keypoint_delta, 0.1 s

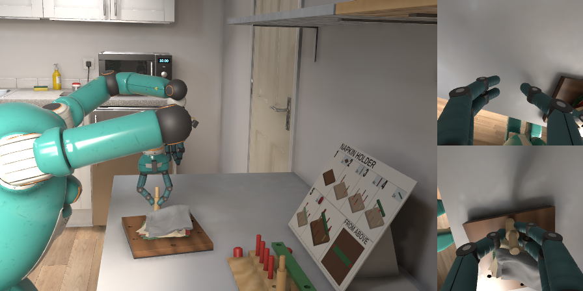R -173 487 1402, 6 100 2, 98 -6 18, 7, tips 0 -12 144, 12 14 146, -12 9 145. L -137 415 1629, -1 100 0, 44 1 -90, 34, tips 0 26 146, 12 -25 147, -12 -25 146. Base. Camera 559, 1 22 98, 100 -3 0

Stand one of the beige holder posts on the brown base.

R500497500507500502494501499t500525485i500475488m500481490 L500500500502500496498500504t500500500i500500500m500500500 B500500500
